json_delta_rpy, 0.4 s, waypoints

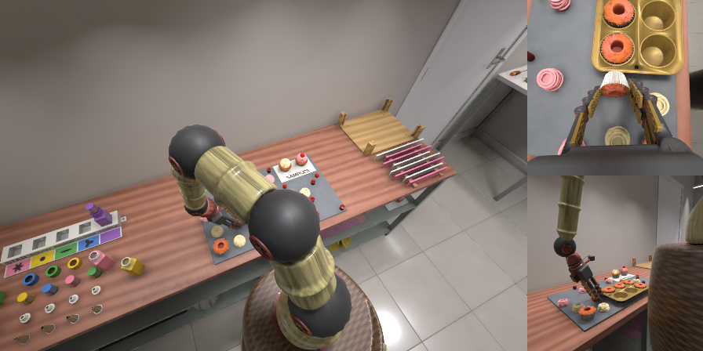R 499 -59 50, -8 -47 -88, -99 16 0, 57. Camera 38 148 1044, 47 -37 -80, -61 -79 0

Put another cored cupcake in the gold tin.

{"arm": {"position": {"x": -1.1, "y": 4.4, "z": 11.7}, "rotation": {"roll": 15.3, "pitch": -2.2, "yaw": -0.3}}}
